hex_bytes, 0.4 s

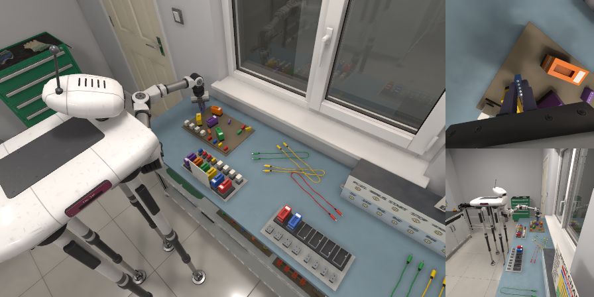R -242 1053 1289, 1 100 1, 100 -1 7, 11. Base. Camera 1127, -8 75 66, 99 10 0

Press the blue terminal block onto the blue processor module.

5F08F754380D7F787EFF1800800800
